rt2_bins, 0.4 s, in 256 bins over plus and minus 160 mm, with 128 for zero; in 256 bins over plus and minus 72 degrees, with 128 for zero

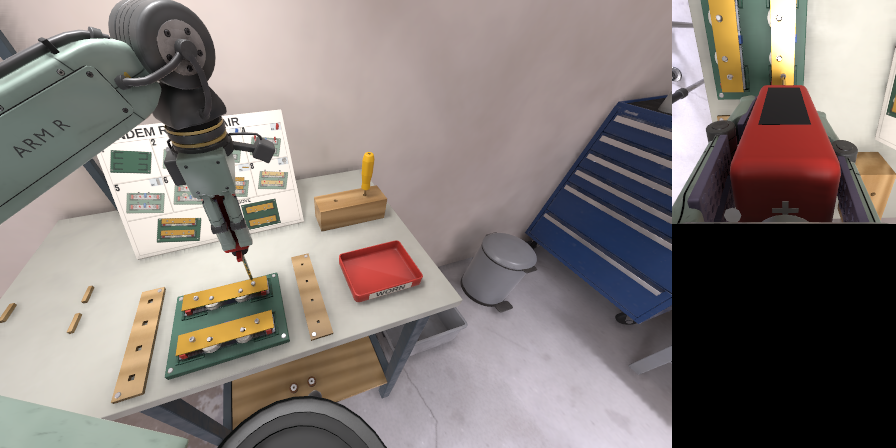R 572 39 203, 2 -1 -100, 100 -1 2, 42. Base. Head -18 43. Camera 235 -26 486, 70 -23 -68, -31 -95 0

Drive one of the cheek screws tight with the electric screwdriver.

0 128 128 116 128 128 128 190 128 128 128 128 128
